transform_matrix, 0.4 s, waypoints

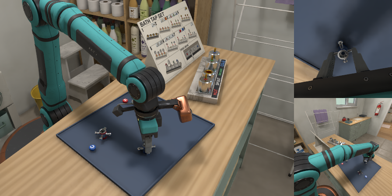R 547 -469 43, 0 0 -100, -21 98 0, 40. Base. Camera 567 -1078 652, -2 82 -58, 100 2 -1
matrix: -0.978 -0.207 -0.004 0.547 -0.207 0.978 0.003 -0.469 0.003 0.003 -1.000 0.043; gripper: 0.040
base: 0.000 0.000 0.000

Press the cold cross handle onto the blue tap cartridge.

matrix: -0.978 -0.207 -0.003 0.547 -0.207 0.978 0.002 -0.468 0.002 0.002 -1.000 0.041; gripper: 0.000
